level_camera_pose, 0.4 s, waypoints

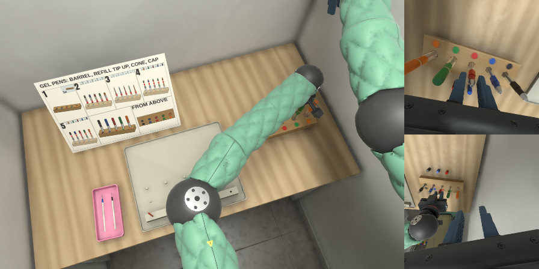R 384 654 655, 19 95 -24, 78 0 63, 30. L 302 945 462, 0 100 -1, -93 0 -36, 22. Base. Camera 1068, 0 93 37, 100 0 0
R596664414519595476578500563030 L575736365500600499407500464022 B500500500

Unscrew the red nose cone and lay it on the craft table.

R596664414519595476578501563030 L575737365499600500403500523000
